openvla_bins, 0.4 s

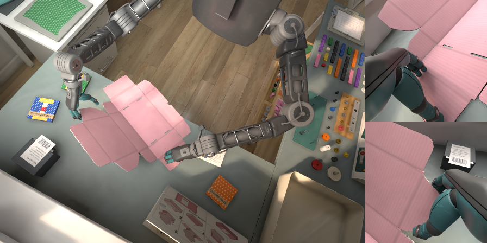R -399 -49 944, 35 38 86, -58 80 -12, 65, tips 15 7 125, 21 87 125, 4 86 125, -12 87 122. L -27 153 1033, -18 28 94, 95 -21 24, 87, tips 17 6 124, 21 -98 125, 4 -95 125, -12 -98 122. Base. Camera 1814, 13 -34 -93

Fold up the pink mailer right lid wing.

173 95 106 118 136 127 171 128 128 128 128 128 128 128 128 128 128 128 128 128 128 128 128 128 128 235 127 127 127 128 128 128 128 126 128 128 128 128 128 128 128
